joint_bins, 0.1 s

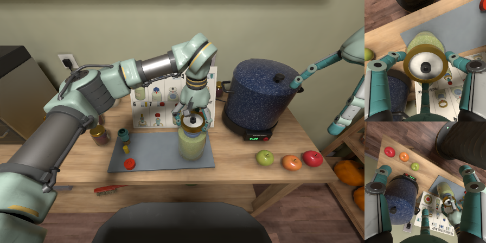R joints 126 61 -88 115 -117 147 91, 356 -319 407, 0 0 -100, 0 100 0, 142, tips 0 -82 147, 71 41 147, -71 41 147. L joints 87 5 -77 85 -140 128 135, 493 -46 213, 0 0 -100, -20 98 0, 87, tips 0 52 146, 44 -26 146, -44 -25 146. Torso joints 460. Base. Camera 106 -3 616, 69 0 -73, -1 -100 0

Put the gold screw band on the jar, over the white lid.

128 128 128 128 128 128 128 255 128 128 128 128 128 128 128 128 128 131 128 123 128 136 121 91 128 128 129 128 128 128 128 128 128 128 128 128 128 128
